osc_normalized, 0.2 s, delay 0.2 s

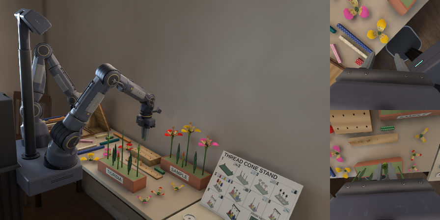R 509 -250 249, 1 0 -100, 0 -100 0, 16. L 303 117 182, 6 -8 -99, -78 -62 0, 56. Base. Camera -552 -1445 925, 68 67 -30, 72 -69 8

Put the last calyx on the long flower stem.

[-0.197, 0.097, 0.181, -0.004, -0.002, 0.000, 0.79, 0.000, 0.000, 0.000, 0.000, 0.000, 0.000, -0.02, 0.000, 0.000, 0.000]
